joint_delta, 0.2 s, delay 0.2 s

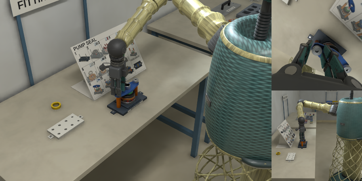R joints 123 75 44 131 86 74 -98, 523 -370 121, 0 0 -100, -47 -88 0, 38. Torso joints 729. Base. Camera 590 1017 1112, -9 -81 -58, -99 11 0

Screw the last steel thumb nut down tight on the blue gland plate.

R512494484500500494055500 B500500500
